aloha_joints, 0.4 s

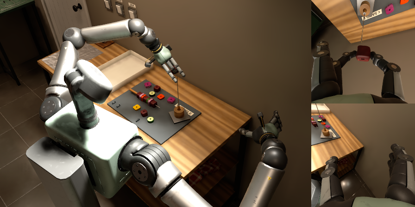R joints -19 63 50 117 -64 11 142, 528 -427 317, 77 48 -42, 62 -72 33, 126, tips 0 -75 145, 23 74 147, 0 74 147, -23 74 147. L joints 120 31 -101 91 -66 14 31, 649 69 340, 37 -31 -88, 60 80 -3, 29, tips 0 24 144, 23 -87 141, 0 -22 146, -23 -87 141. Torso joints 751. Base. Camera -375 -690 1249, 56 50 -66, 60 -80 -9
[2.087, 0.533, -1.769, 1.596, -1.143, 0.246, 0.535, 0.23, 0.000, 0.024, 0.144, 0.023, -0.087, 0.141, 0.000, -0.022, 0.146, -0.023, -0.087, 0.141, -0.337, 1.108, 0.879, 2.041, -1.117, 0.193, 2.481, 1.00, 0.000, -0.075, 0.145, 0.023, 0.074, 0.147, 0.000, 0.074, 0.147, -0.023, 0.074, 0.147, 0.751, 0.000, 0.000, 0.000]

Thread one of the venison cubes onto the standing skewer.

[2.080, 0.503, -1.762, 1.580, -1.141, 0.239, 0.549, 0.11, 0.000, 0.018, 0.143, 0.023, -0.087, 0.141, 0.000, -0.013, 0.144, -0.023, -0.087, 0.141, -0.336, 1.108, 0.879, 2.042, -1.117, 0.193, 2.481, 1.00, 0.000, -0.075, 0.145, 0.023, 0.074, 0.147, 0.000, 0.074, 0.147, -0.023, 0.074, 0.147, 0.751, 0.000, 0.000, 0.000]
